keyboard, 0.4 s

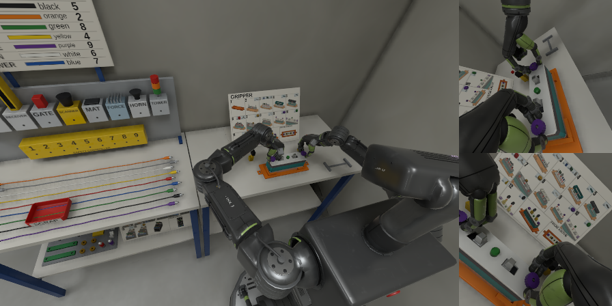R 423 718 708, 1 100 -1, -38 1 93, 25, tips 16 26 124, 23 67 125, 6 67 125, -10 40 66, -21 39 60. L 256 718 660, -1 100 0, -84 -1 -54, 25, tips 15 -27 125, 24 -67 125, 6 -67 125, -10 -40 66, -21 -40 58. Base. Camera 815, 5 72 69, 100 -7 0

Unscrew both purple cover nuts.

R> r1 e22 x19 thumb 0 5 -1 index 0 -2 0 middle 0 -2 0 L> e22 x18 thumb 0 -4 -1 index 0 1 0 middle 0 2 -1
